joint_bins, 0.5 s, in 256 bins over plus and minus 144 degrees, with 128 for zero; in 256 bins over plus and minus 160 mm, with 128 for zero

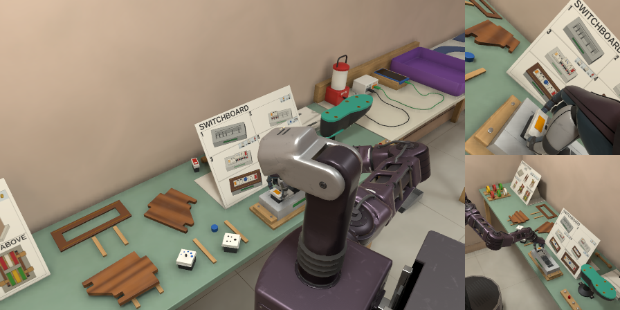R joints 101 100 -122 112 53 -41 45, 385 -452 864, 0 0 -100, 97 -26 0, 26, tips 12 13 104, 12 66 105, 5 38 53, -8 36 47, -18 35 43. Torso joints 641. Base. Camera -79 358 1713, 49 -63 -60, -80 -61 -2

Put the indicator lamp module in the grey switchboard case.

127 127 126 127 126 130 131 80 127 116 129 127 139 130 128 128 128 128 128 128 128 128 128 128 128 128 128
